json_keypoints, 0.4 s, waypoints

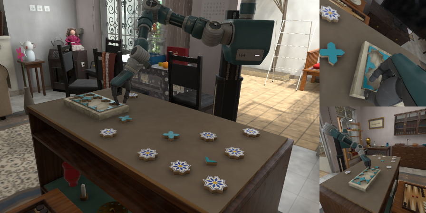R 262 -609 881, 0 0 -100, 52 -86 0, 9, tips 15 30 124, 15 64 125, 6 44 67, -10 41 61, -22 40 55. Base. Camera 1310 -495 1229, -94 5 -33, 5 100 3
{"arm": {"points": [262.0, -609.1, 1000.9, 254.2, -597.0, 881.0, 269.0, -621.4, 880.9], "thumb": [15.3, 30.2, 124.0], "index": [15.4, 63.7, 125.5], "middle": [6.4, 43.9, 66.9], "ring": [-10.2, 40.9, 61.2], "little": [-21.6, 40.0, 54.7]}, "base": [0.0, 0.0, 0.000]}

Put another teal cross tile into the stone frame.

{"arm": {"points": [377.0, -521.2, 1018.2, 361.8, -500.4, 898.3, 391.6, -541.8, 898.2], "thumb": [15.3, 15.2, 124.0], "index": [15.4, 78.7, 125.5], "middle": [6.4, 43.5, 74.5], "ring": [-10.2, 40.7, 65.0], "little": [-21.2, 38.4, 59.0]}, "base": [-0.1, -0.2, 0.000]}
